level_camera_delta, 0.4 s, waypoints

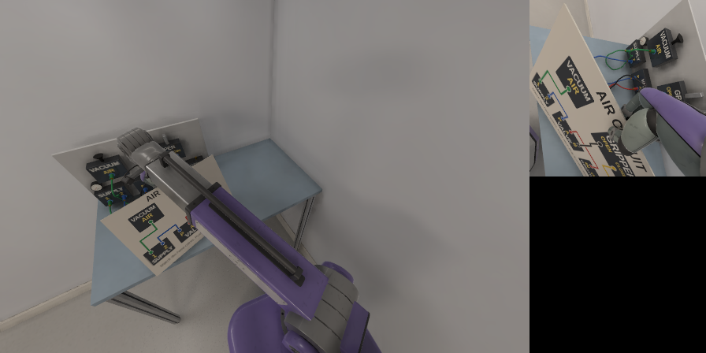R -359 521 435, 42 91 0, -84 39 38, 0, tips 17 38 119, 21 52 120, 4 47 123, -13 48 119, -28 50 106. Base. Camera 775, 0 72 70, 100 0 0

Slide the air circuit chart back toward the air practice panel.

R463496510507534506500t503531481i498477488m502487492 B500500500
